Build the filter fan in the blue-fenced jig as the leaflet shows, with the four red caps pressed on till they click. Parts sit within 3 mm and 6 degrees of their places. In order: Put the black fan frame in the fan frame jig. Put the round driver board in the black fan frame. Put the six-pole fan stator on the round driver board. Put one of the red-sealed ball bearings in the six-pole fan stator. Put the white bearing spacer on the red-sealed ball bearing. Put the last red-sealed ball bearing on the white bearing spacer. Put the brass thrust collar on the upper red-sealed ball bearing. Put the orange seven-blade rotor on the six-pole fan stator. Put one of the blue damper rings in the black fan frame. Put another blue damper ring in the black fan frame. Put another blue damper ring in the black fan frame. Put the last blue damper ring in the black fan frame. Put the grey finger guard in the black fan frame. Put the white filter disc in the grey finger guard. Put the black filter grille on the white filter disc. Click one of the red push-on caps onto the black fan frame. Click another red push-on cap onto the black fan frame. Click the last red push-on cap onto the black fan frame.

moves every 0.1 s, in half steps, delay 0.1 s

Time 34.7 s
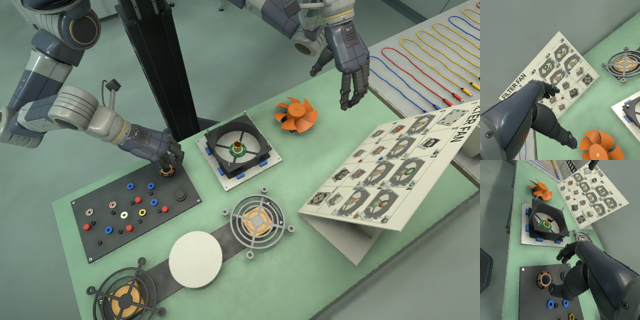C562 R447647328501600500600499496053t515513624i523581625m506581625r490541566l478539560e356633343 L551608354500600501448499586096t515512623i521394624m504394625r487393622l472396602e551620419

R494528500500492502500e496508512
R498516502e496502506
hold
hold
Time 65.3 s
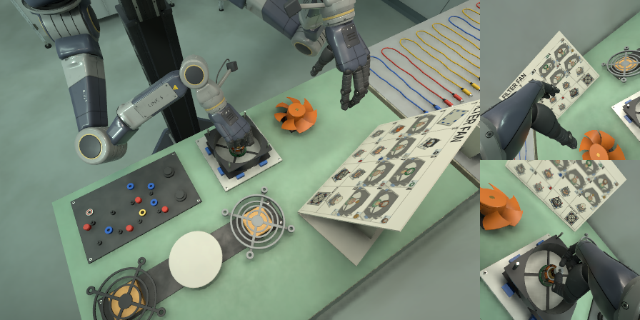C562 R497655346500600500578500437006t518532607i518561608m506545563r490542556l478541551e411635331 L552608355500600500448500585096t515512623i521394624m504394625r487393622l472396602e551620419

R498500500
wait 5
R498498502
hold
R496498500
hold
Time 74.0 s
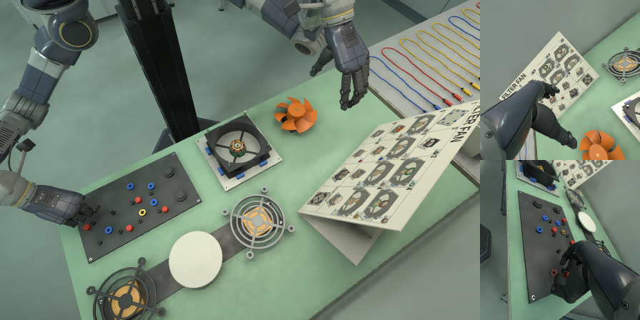C562 R396663296500600500599500485011t518529606i518565608m506544574r490541566l478539560e346641363 L551608354500600501448499586096t515512623i521394624m504394625r487393622l472396602e551620419

R500522502
R500510502t500504500i500496500
Rt500505500i500495500
R500500502i500495500
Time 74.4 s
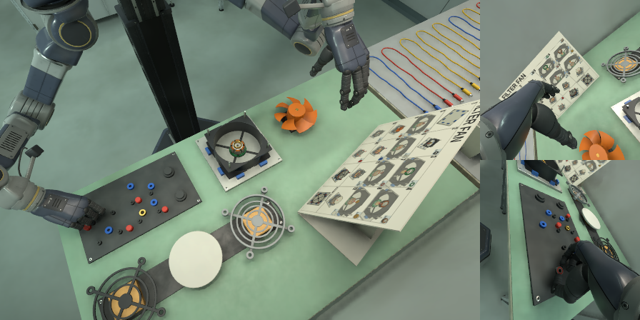C562 R396669296500600500599500485010t518530606i518565608m506544574r490541566l478539560e348643365 L551608354500600501448499586096t515512623i521394624m504394625r487393622l472396602e551620419

R500500502i501495500
Rt500500498i500497498l501500499
Rt501503497i501495496m500500497r500500497l501500497
Rt501507496i501493495
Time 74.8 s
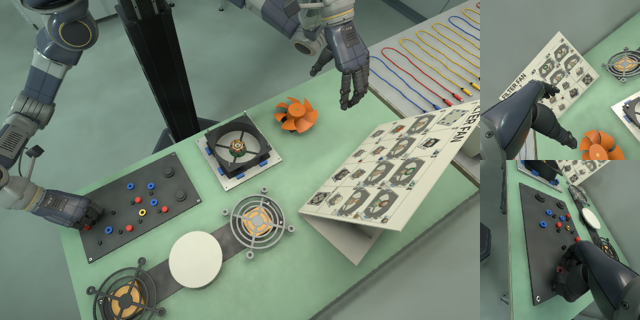C562 R396669296500600500599500485006t517532607i518561609m507544574r490541566l479539560e348643365 L551608354500600500448500586096t515512623i521394624m504394625r487393622l472396602e551620419

Ri501494497m500500497r500500497
Ri501492497m500500497r500500497l501500498
R500498502m500500497l501500498
R500492502m500500497r500500497l500500498
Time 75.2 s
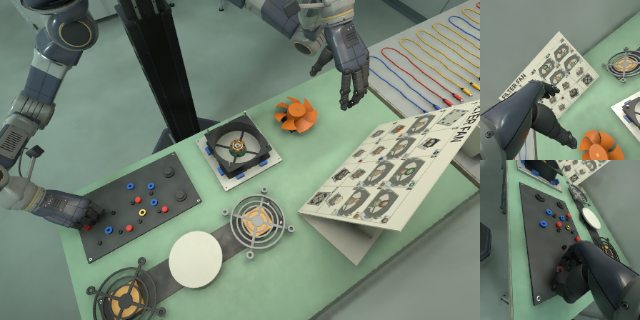C562 R396669296500600500599500485006t518532606i518561608m507544570r490540562l479539557e348643365 L551608354500600501448499586096t515512623i521394624m504394625r487393622l472396602e551620419

R500484502m500500497r500500497l500500498
R502470504
R506458506500502500500m500500497r500501497l500501498
R518456510500504500500
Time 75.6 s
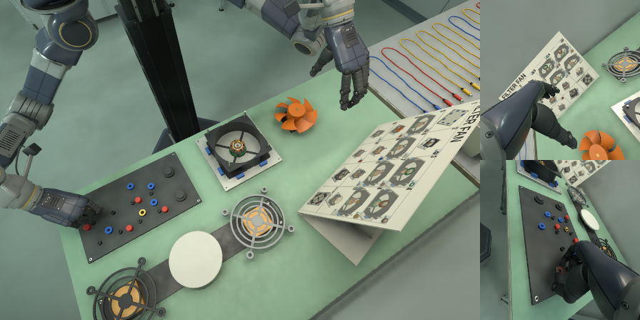C562 R397666297500600500599500485006t518532606i518561608m507544566r490540559l479539554e347642364 L551608354500600501448499586096t515512623i521394624m504394625r487393622l472396602e551620419

R530460518500504500500e494490490
R548464526500506500500m500501498r500501499l500501499e498494492
R562468532500510498500
R576474540500512498500
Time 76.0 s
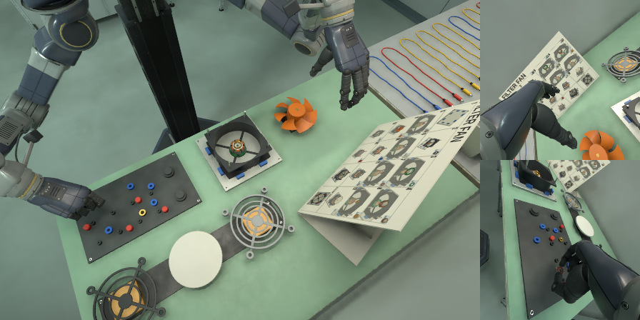C562 R403657300499600500598500481006t518532606i518561608m507544564r490541557l478541552e346640362 L551608354500600501448499586096t515512623i521394624m504394625r487393622l472396602e551620419

R586480546500512500500r499501499l500501499
R592484548500512500500e522506478
R592488548500514498500e526504474
R592490548500514498500e530506468
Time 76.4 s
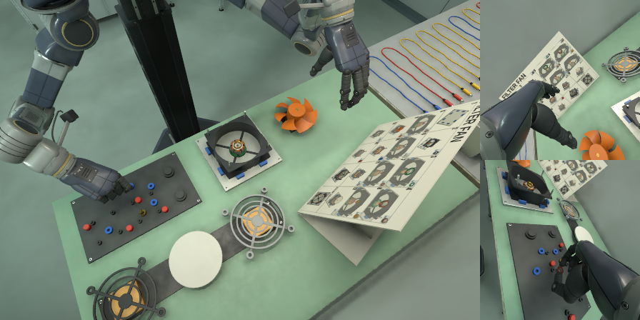C562 R422652309500600500596500472006t518532606i518561608m507545563r490542556l478542551e351642359 L551608354500600501448499586096t515512623i521394624m504394625r487393622l472396602e551620419

R592494548500514500500e538504460
R592496548500516500500e546500456
R592498548500516498500e552498452
R592498548500516498500
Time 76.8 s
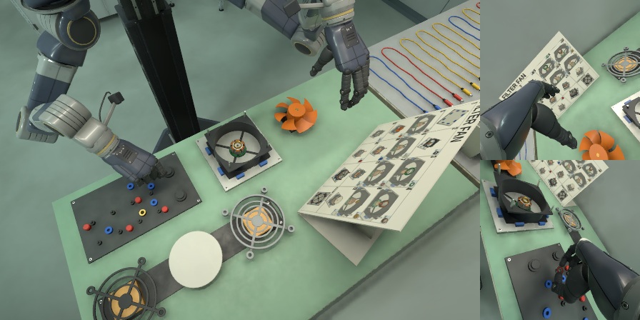C562 R443651319499600500592501461006t518532606i518561608m507545563r490542556l478542551e359643351 L551608354500600501448499586096t515512623i521394624m504394625r487393622l472396602e551620419

R592498548500516498500
R592500548500514498500
R592502548500514500500
R592504548500514500500e598484458
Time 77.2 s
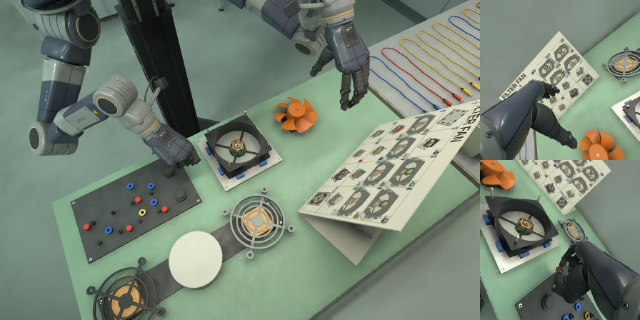C562 R464651330500600500587500451006t518532606i518561608m507545563r490542556l478542551e375642339 L551608354500600501448499586096t515512623i521394624m504394625r487393622l472396602e551620419

R592504548500514498500e600482468
R588506548500512498500e600484480
R584508546500510498500e596486492
R570510538500508498500
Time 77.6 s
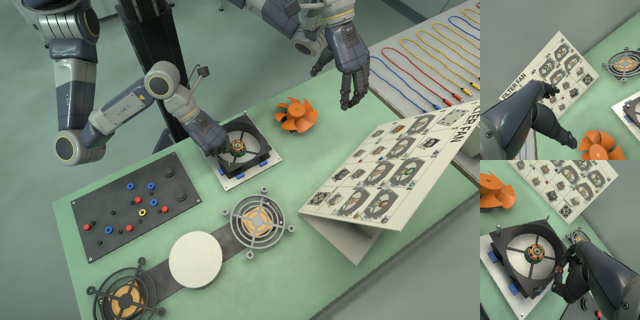C562 R484652340500600500582500442006t518532606i518561608m507545563r490542556l478542551e397638332 L551608354500600501448499585096t515512623i521394624m504394625r487393622l472396602e551620419

R554514530500506500500
R530518518500504500500
R510520508
R500512502
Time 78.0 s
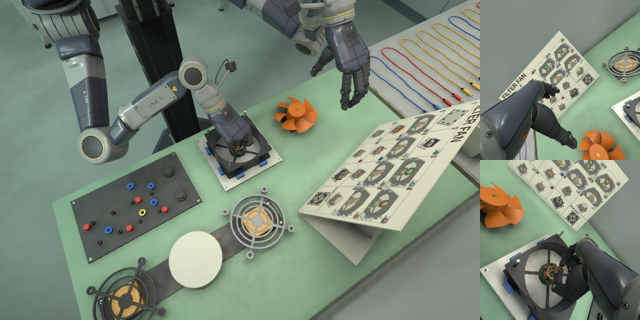C562 R496655346499600500579501439006t518532606i518561608m507545563r490542556l478542551e411637333 L552608355500600500448499585096t515512623i521394624m504394625r487393622l472396602e551620419

hold
hold
R498500502
hold
hold
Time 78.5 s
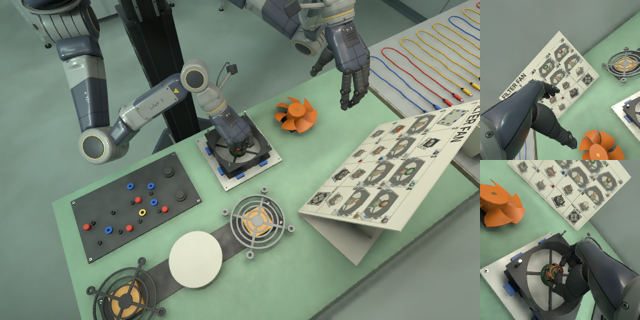C562 R497657347500600500579500438006t518532606i518561608m507545563r490542556l478542551e411638333 L552608355500600500448499586096t515512623i521394624m504394625r487393622l472396602e551620419

hold
R496500500
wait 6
R498498500504502496500
R498500498508502494500
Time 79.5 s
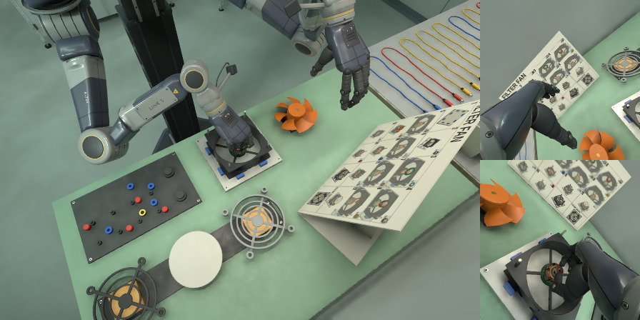C562 R497658346500600500579500438006t518532606i518561608m507545563r490542556l478542551e410638333 L552608355500600500448499586096t515512623i521394624m504394625r487393622l472396602e551620419

R496502498508500494500
R496502498506500494500
R498504500504500496500
R498506500502500498500
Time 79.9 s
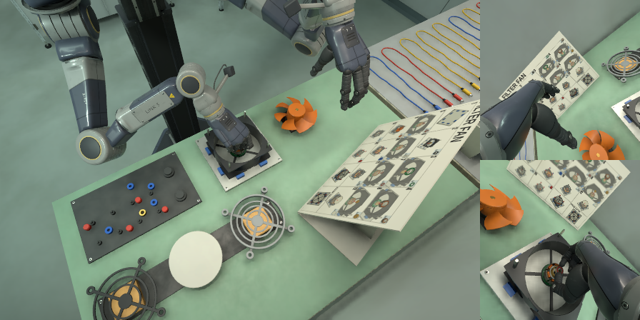C562 R497658346504600506578500438006t518532606i518561608m507545563r490542556l478542551e407641335 L551608355500600500448499586096t515512623i521394624m504394625r487393622l472396602e551620419

R498508502
R498508502
R498506502
R498502500
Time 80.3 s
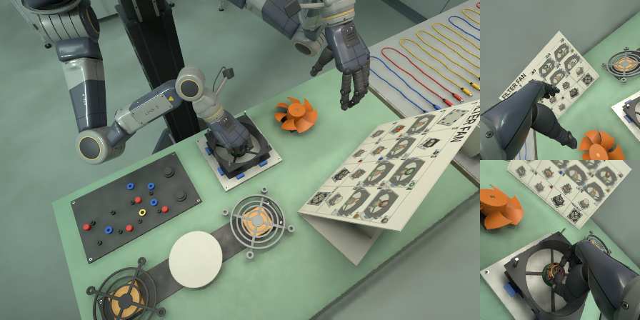C562 R497660346505600507578500438006t518532606i518561608m507545563r490542556l478542551e406642336 L552608355500600500448499586096t515512623i521394624m504394625r487393622l472396602e551620419

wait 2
Rt500504498i501496498
Rt499500500i500499500
Rt500498500i500502500
Rt500497500i500503500
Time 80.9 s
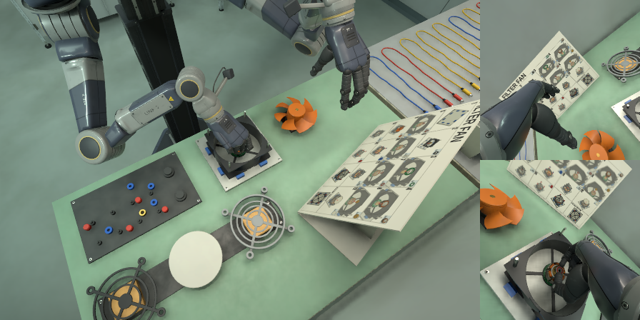C562 R497660346505600507578500438006t518532607i518561608m507545563r490542556l478542551e406642336 L551608355500600500448500586096t515512623i521394624m504394625r487393622l472396602e551620419

Rt500497500
hold
hold
hold
R498484502t500498501
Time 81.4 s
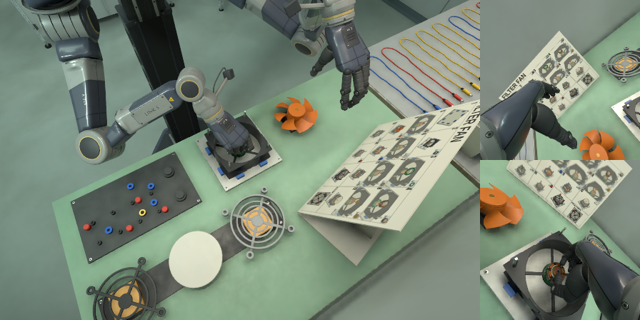C562 R497660346505600507578500438010t518529606i518564608m507545563r490542556l478542551e406642336 L552608355500600500448499586096t515512623i521394624m504394625r487393622l472396602e551620419

R498468502e510480486
R492462498500498500500t500501500i500501500m500499504r500500503l501498502
R484464490500496500500t499500500i499502500m500499506r500499504l500499503
R470468478498494500500m500500506r500498507l501498506
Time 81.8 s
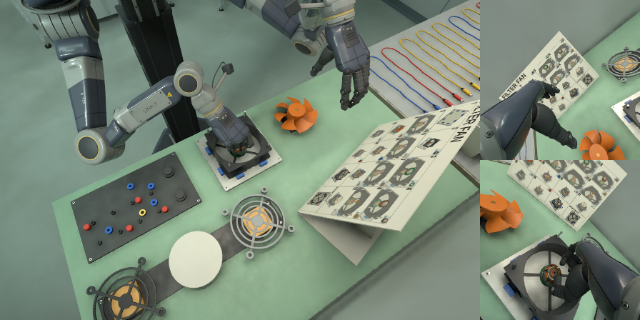C562 R497656346505600507578500438012t518528607i518564608m507545563r490542556l478542551e407639333 L552608355500600500448499586096t515512623i521394624m504394625r487393622l472396602e551620419

R452472466498492500500m500500506l500499503
R434478452498490500500m500500505r500500504
R422484442498488502500m500499504r500500502l500500502e418502500
R416490438498486502500r500500502e412502506
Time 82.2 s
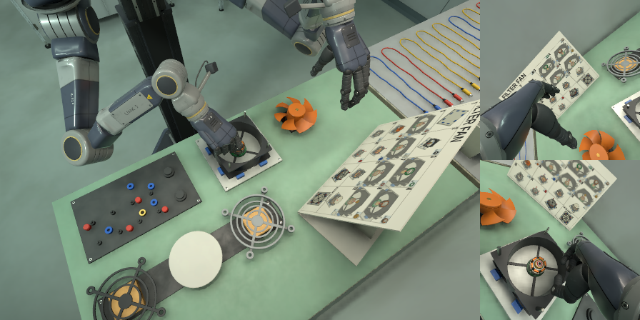C562 R489649340505600506582500442012t517528607i517566608m507544571r490540563l478540556e398638332 L552608355500600500448499586096t515512623i521394624m504394625r487393622l472396602e551620419

R414492436498484502500e412504516
R414494436496484502500r500500502l501500502e420506524
R416498436496484502500e428504528
R416502438498482502500e436502530
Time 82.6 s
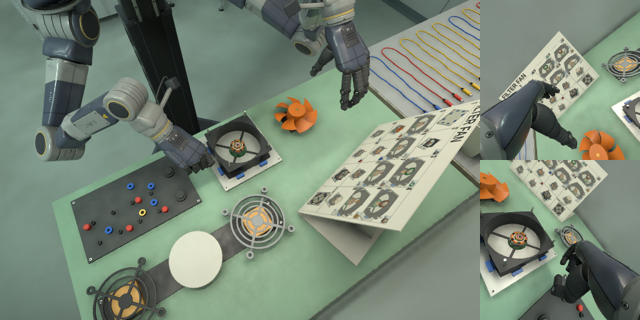C562 R468647324503600504588499453012t517528607i517566608m507543574r490541565l478540558e378639336 L551608354500600500448499586096t515512623i521394624m504394625r487393622l472396602e551620419

R416504438496482502500m500500501e442500528
R416508438496484502500
R418510440498486502500
R428516446498488502500
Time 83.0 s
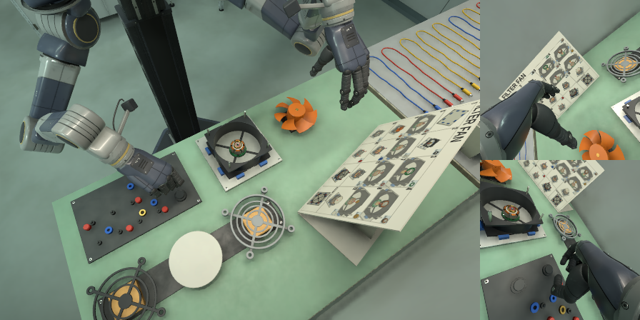C562 R449648309502600502594499465012t517528607i517566608m507543574r490541566l479540559e365640342 L551608354500600500448499586096t515512623i521394624m504394625r487393622l472396602e551620419

R440522454496490502500
R452528466498492502500
R464530476498492500500
R478530484498494500500e492504512
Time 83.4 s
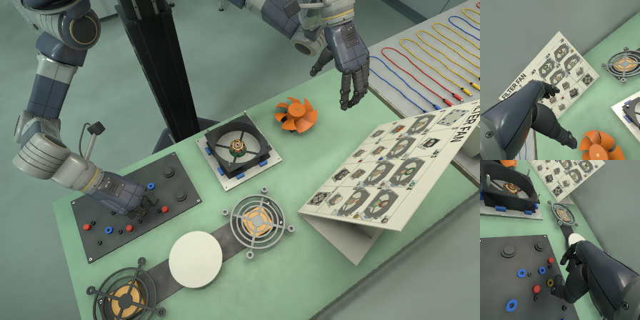C562 R436653299501600501596500473012t517528607i517566608m507543574r490541566l479540559e360641347 L551608354500600501448499586096t515512623i521394624m504394625r487393622l472396602e551620419

R488528494
R494516500
hold
hold
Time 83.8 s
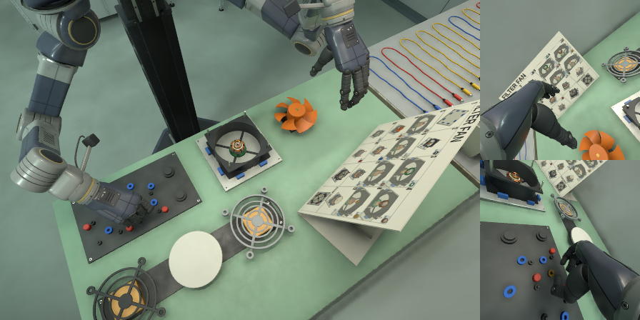C562 R432659296501600500597499475012t517528607i517566608m507543574r490541566l479540559e359643350 L551608354500600501448499586096t515512623i521394624m504394625r487393622l472396602e551620419

hold
hold
hold
R502498502
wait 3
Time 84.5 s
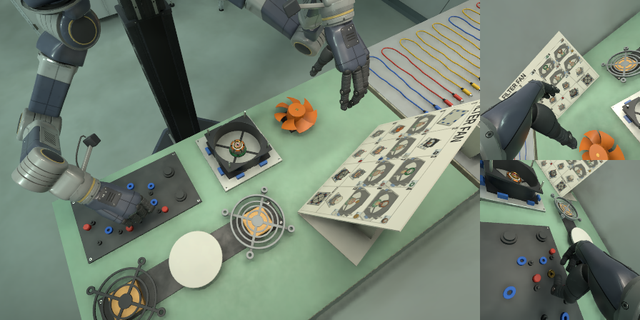C562 R433659296501600500597499475012t517528607i517566608m507543574r490541566l479540559e359642350 L551608354500600501448499586096t515512623i521394624m504394625r487393622l472396602e551620419

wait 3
R500518502500498502500
R500538502500496502500
R500542502
R500536502
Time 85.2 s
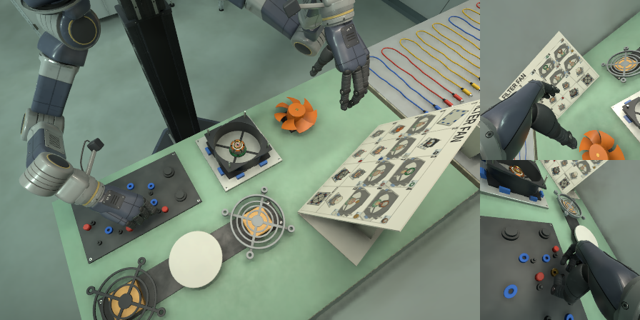C562 R433663296500600500597500477012t517528607i517566608m507543574r490541566l479540559e360644351 L551608354500600501448499586096t515512623i521394624m504394625r487393622l472396602e551620419

R498522502
R498508502t501504500i501495500
R500502502t501505500
R500502502i501495500
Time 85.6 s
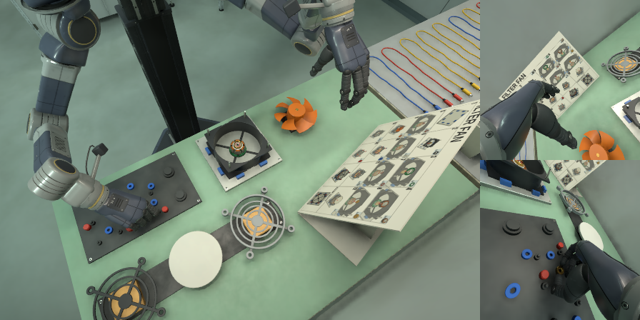C562 R433669296500600500597500477009t517530607i518563608m507543574r490541566l479540559e361647354 L551608354500600501448499586096t515512623i521394624m504394625r487393622l472396602e551620419

Ri501495500
Rt500498499i500498499
Rt500501498i500496498m500500498r500500498l500500499
Rt500504497i500495496m500500497r500500497l500500497
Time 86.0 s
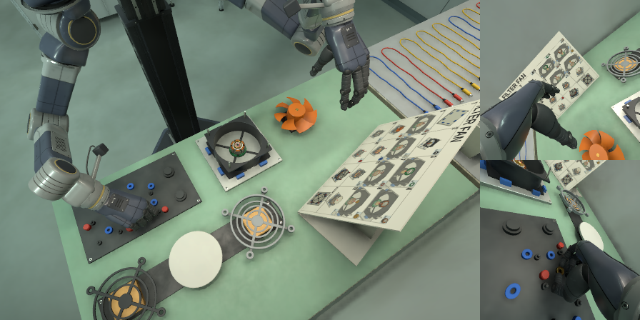C562 R433669296500600500597500477006t518530607i518560608m507543574r490541566l479540559e361647354 L551608354500600500448500586096t515512623i521394624m504394625r487393622l472396602e551620419

Rm500500497
Rt500506497i501493497m500500497r500500497
Rt500505498i501494498m500500497r500500497l501501498
Rt500502499i501495499m500500497l501501498
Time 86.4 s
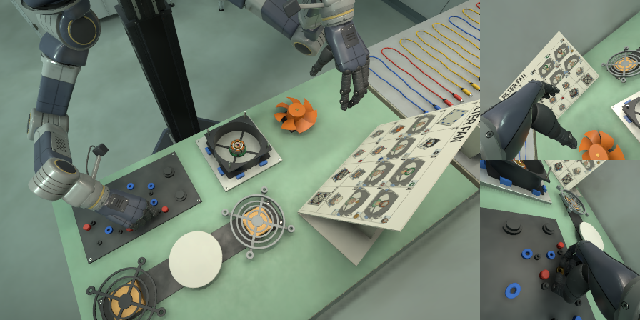C562 R433669296500600500597500477006t518532606i518561608m507543571r490541563l478540557e361647354 L551608354500600501448499586096t515512623i521394624m504394625r487393622l472396602e551620419

Ri501496499m500500497r500500497l501501498
R500496502i501496498m500500497r500501497l500500498
R500490502i501495498m500501498
R500474502i501496498
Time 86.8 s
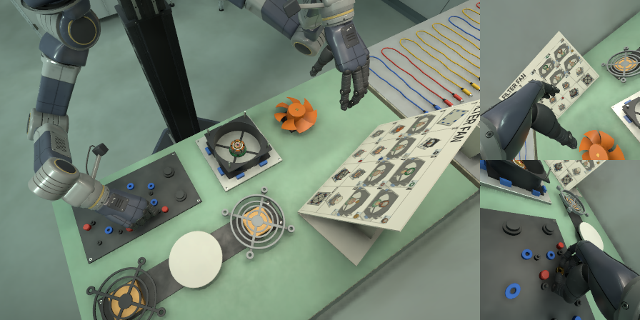C562 R433668296500600500597500477006t518532607i518561608m507543567r490541559l479541554e361647354 L551608354500600501448499586096t515512623i521394624m504394625r487393622l472396602e551620419

R500462504498502500500
R508456508500504500500i500496498e494480480
R518454516500506500500m500500501
R530458526500506500500
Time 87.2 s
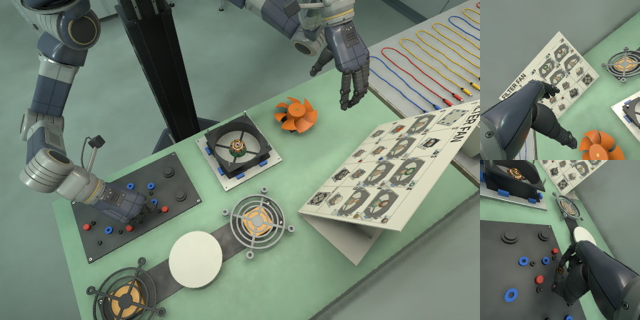C562 R434660297500600500597500475006t518532607i518561608m507544566r490541559l478540553e360644351 L551608354500600501448500586096t515512623i521394624m504394625r487393622l472396602e551620419

R540466534500508500500
R552472542500510500500
R560476548500510500500
R570482556500512500500e532496474
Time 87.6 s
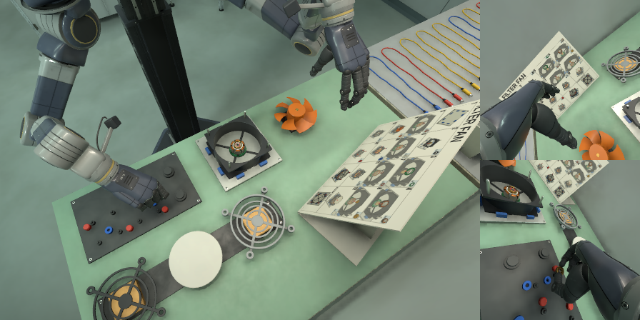C562 R444653305500600500595500468006t518532607i518561608m507544567r490541559l478540553e363642347 L551608354500600501448499586096t515512623i521394624m504394625r487393622l472396602e551620419

R576486562500516500500e540496470
R580492564500516498500t500503499i501495498r500500501l500500501e550498470
R580496566500516498500m500500499r500501500e560498470
R580498566500516500500l501500500e570494468
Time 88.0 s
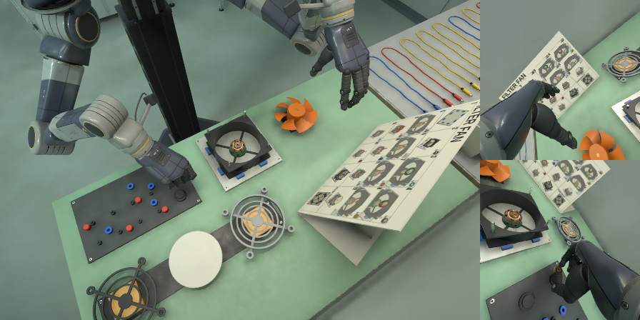C562 R461651319500600500591500458005t518532607i518560608m507544567r490541559l478540554e371642340 L551608354500600501448499586096t515512623i521394624m504394625r487393622l472396602e551620419

R580498564500516500500t500504498r500501499e580492468
R580502564500516498500i501495497m500500498r500500499l500501498e586490474
R580504564500516498500t500505497i501494497r500501498
R576506564500516500500t500506497i501493497m500501498
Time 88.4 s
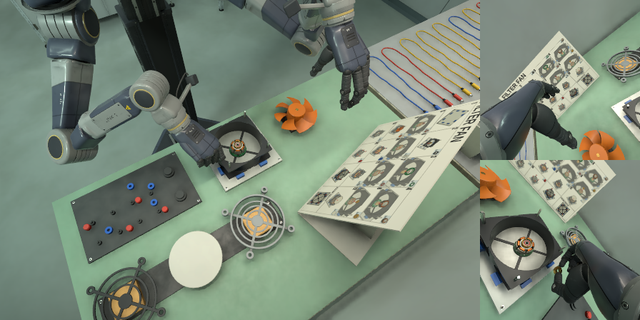C562 R477651331500600500585500448005t518532607i518560608m507544566r490542559l479541553e389640334 L551608354500600501448499586096t515512623i521394624m504394625r487393622l472396602e551620419

R572508560500514500500t500505497i501494497m500501498r500501498l500500499
R560512550500510498500
R544516538500506498500t500504498i501495498e548492504
R524520522500504500500t500503498i501496498m500499501e524498504
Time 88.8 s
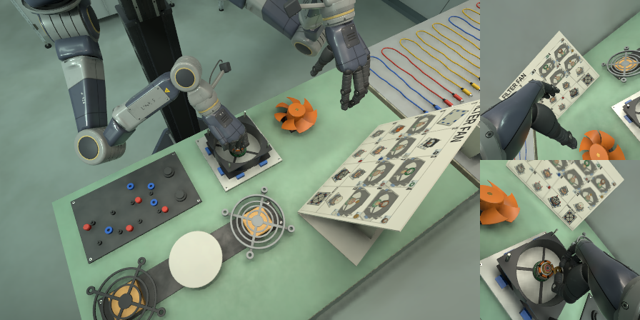C562 R493653344500600500580500439006t518532607i518560608m507545563r490543556l478541552e408638333 L552608355500600501448499585096t515512623i521394624m504394625r487393622l472396602e551620419

R508520510m500499502r500499502l501500501
R500514504m500499503l501500502
Rr500499502l501499502
R498498500
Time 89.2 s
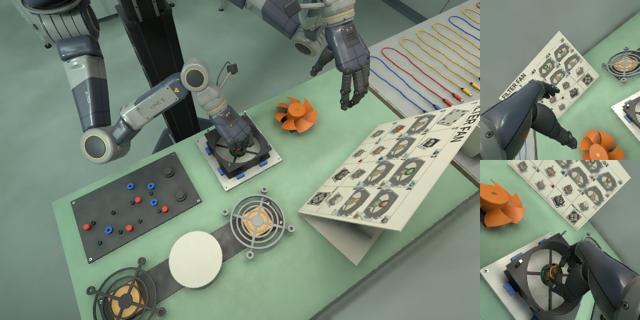C562 R497657347499600500578500438005t518532607i518560609m507544565r490542558l479541553e411639334 L551608355500600500448500586096t515512623i521394624m504394625r487393622l472396602e551620419

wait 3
R496498500
hold
R496500500
hold
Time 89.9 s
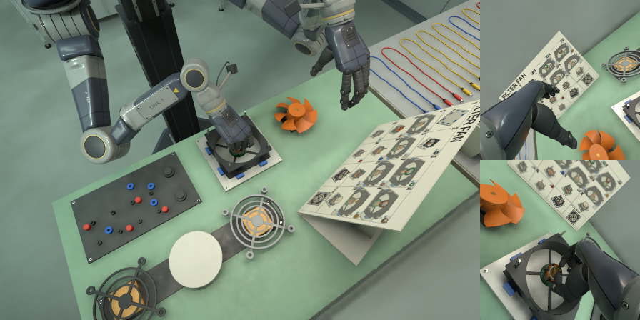C562 R497657346500600500578500438005t518532607i518560609m507544566r490542559l479540553e411639334 L552608355500600500448499586096t515512623i521394624m504394625r487393622l472396602e551620419

hold
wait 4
R498502496
R498504492
R498502494
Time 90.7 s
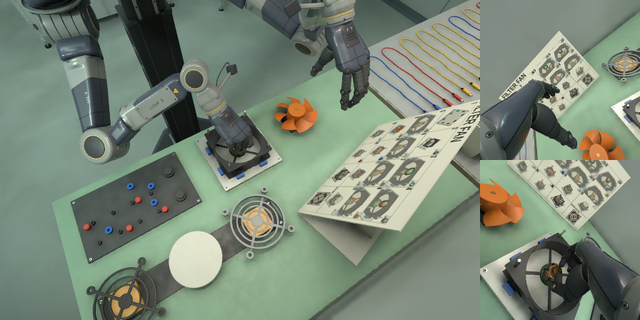C562 R497657346500600500578500438005t518532607i518560609m507544566r490542559l479540553e410639334 L552608355500600500448499586096t515512623i521394624m504394625r487393622l472396602e551620419

R498500498
hold
hold
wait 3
R498502502
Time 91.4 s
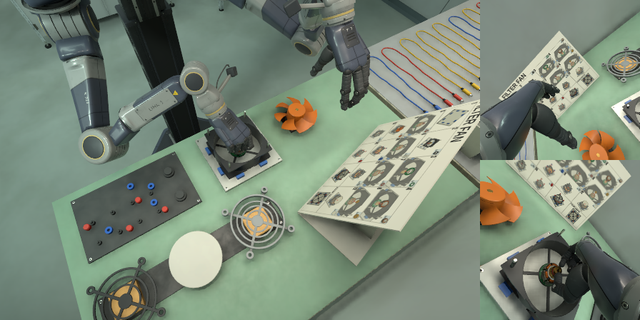C562 R497658345500600500578500438005t518532607i518560609m507544566r490542559l479540553e410639334 L552608355500600500448499586096t515512623i521394624m504394625r487393622l472396602e551620419

R498506502
R498508500
R498510500m500500501r500500501
Ri501495498
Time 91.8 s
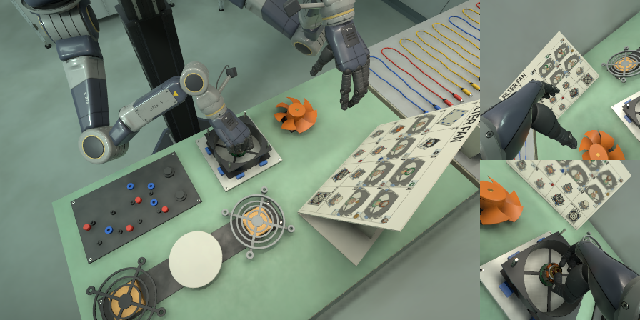C562 R497659345500600500579500438006t518531607i518560608m507544566r490542559l479540553e409640335 L551608355500600500448500586096t515512623i521394624m504394625r487393622l472396602e551620419

Rt500504497m500500499r500500499l500501499
Rt500505497i501494498m500501498r499501498
Rt500506497m500500497l500501498
Ri501493497m500501498r500501498
hold
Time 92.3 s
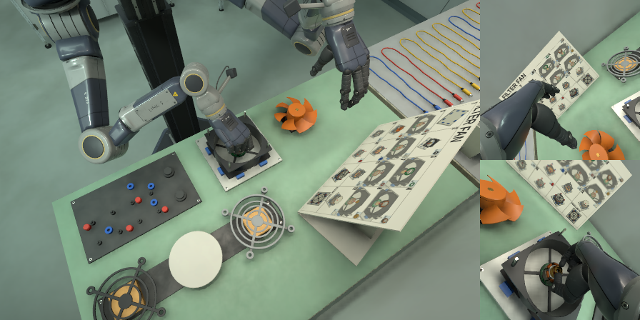C562 R497659345500600500579500438006t518531607i519560608m507544564r490543557l478541552e409640335 L551608355500600500448500586096t515512623i521394624m504394625r487393622l472396602e551620419

Rm500501499
hold
R500504500
R498504502
hold
R496504502
R496504500
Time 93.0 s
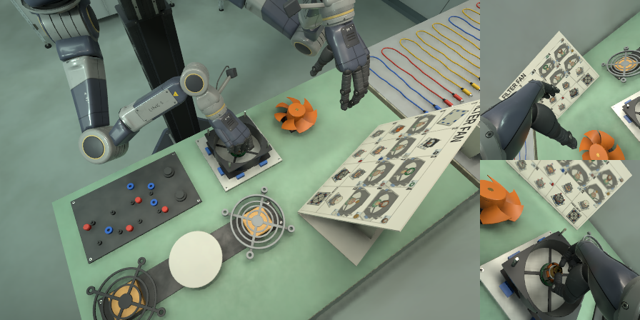C562 R497659345500600500579500438006t518531607i519560608m507545563r490543556l478541551e409640335 L551608355500600500448499586096t515512623i521394624m504394625r487393622l472396602e551620419

hold
R496504498
hold
R498504500
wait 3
R500504500t500507496
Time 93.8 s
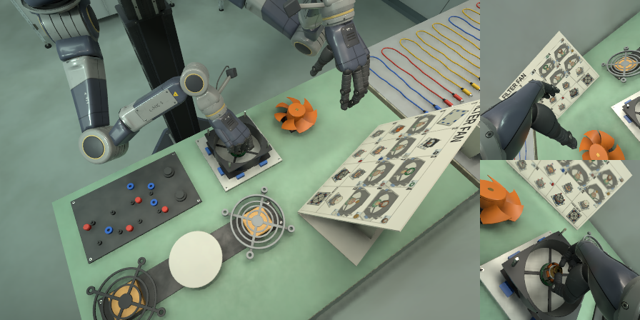C562 R497659345500600500579500438006t518531607i519560608m507545563r490543556l478541551e409640335 L551608355500600500448500586096t515512623i521394624m504394625r487393622l472396602e551620419

hold
R498504502
R496504502
hold
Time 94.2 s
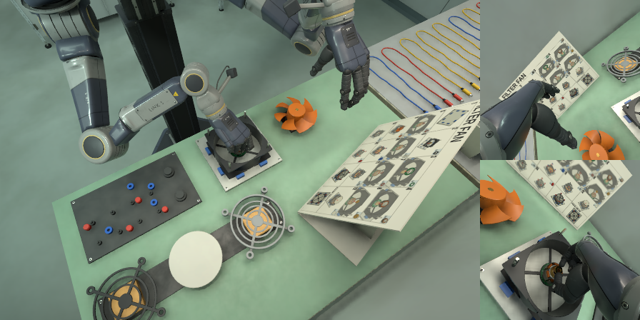C562 R497659345500600500579500438006t518531607i519560608m507545563r490543556l478541551e409640335 L551608355500600500448500586096t515512623i521394624m504394625r487393622l472396602e551620419

R496504500
R496504498
hold
R498504498
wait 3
R498504500
hold
hold
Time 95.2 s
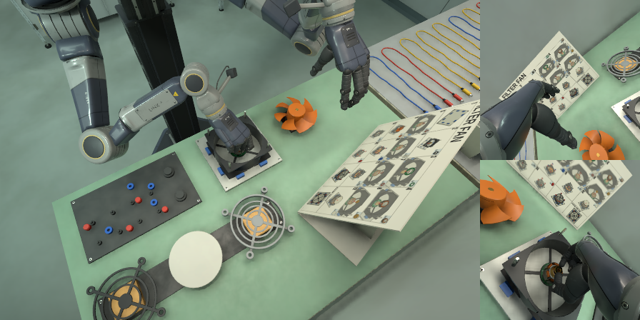C562 R497659345500600500579500438006t518531607i519560608m507545563r490543556l478541551e409640335 L551608355500600500448500586096t515512623i521394624m504394625r487393622l472396602e551620419

R496504500
hold
R496504498
hold
R498504496
R500504498
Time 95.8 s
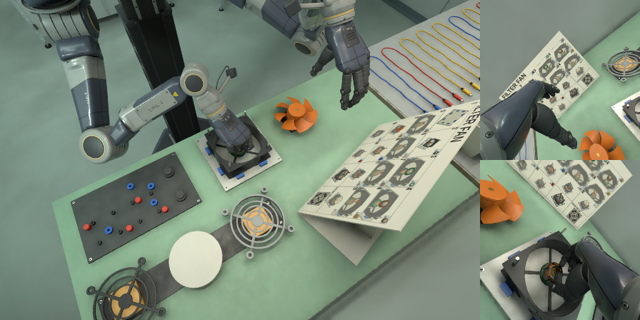C562 R497659345500600500579500438006t518531607i519560608m507545563r490543556l478541551e409640335 L552608355500600500448500586096t515512623i521394624m504394625r487393622l472396602e551620419

hold
R498504500
hold
hold
R496504502
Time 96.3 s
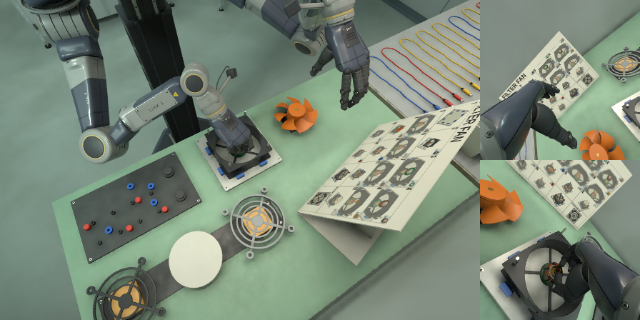C562 R497659345500600500579500438006t518531607i519560608m507545563r490543556l478541551e409640335 L551608355500600500448500586096t515512623i521394624m504394625r487393622l472396602e551620419

hold
hold
R496504500
R496504498
